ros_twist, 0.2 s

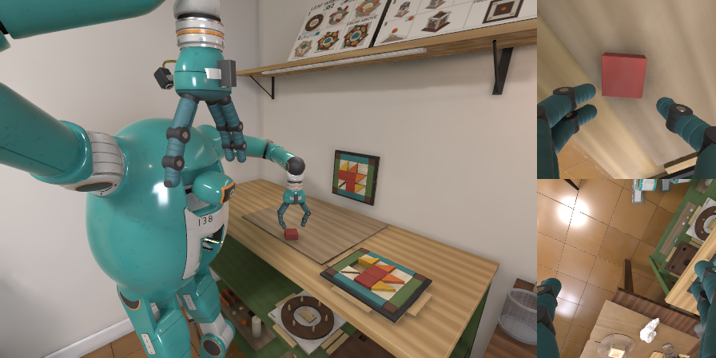R 322 -248 453, 0 0 -100, 0 100 0, 126, tips 0 -75 146, 12 74 147, -12 74 147. L 271 340 76, 0 -2 -100, 89 46 -1, 59, tips 0 39 146, 12 -38 147, -12 -38 147. Base. Camera 542 -545 534, -38 88 -28, 92 39 0

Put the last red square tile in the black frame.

right_twist: {linear: {x: 0.000, y: 0.000, z: 0.000}, angular: {x: 0.00, y: 0.00, z: 0.00}}
right_gripper: {position: 0.126}
right_thumb: {thumb_x: 0.000, thumb_y: 0.000, thumb_z: 0.000}
right_index: {index_x: 0.000, index_y: 0.000, index_z: 0.000}
right_middle: {middle_x: 0.000, middle_y: 0.000, middle_z: 0.000}
left_twist: {linear: {x: 0.000, y: 0.000, z: 0.000}, angular: {x: 0.00, y: 0.00, z: 0.00}}
left_gripper: {position: 0.059}
left_thumb: {thumb_x: 0.000, thumb_y: 0.000, thumb_z: 0.000}
left_index: {index_x: 0.000, index_y: 0.000, index_z: 0.000}
left_middle: {middle_x: 0.000, middle_y: 0.000, middle_z: 0.000}
cmd_vel: {linear: {x: -0.094, y: 0.055}, angular: {z: 0.00}}
